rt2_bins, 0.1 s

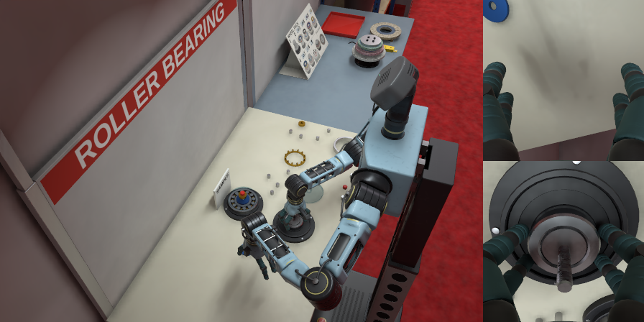R 335 32 37, 0 0 -100, 61 79 0, 69, tips 19 -42 131, 19 43 131, -19 43 131, -19 -42 131. L 375 340 174, 0 0 -100, -92 39 0, 112, tips 19 66 131, 19 -66 131, -19 -66 131, -19 66 131. Base. Camera 49 1047 1499, 31 -62 -72, -92 -40 -5

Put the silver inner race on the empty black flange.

0 128 128 133 128 128 128 1 128 122 128 128 134 128 128 134 128 128 121 128 128 128 128 128 128 128 0 128 128 128 128 128 128 128 128 128 128 128 128 128 128 128
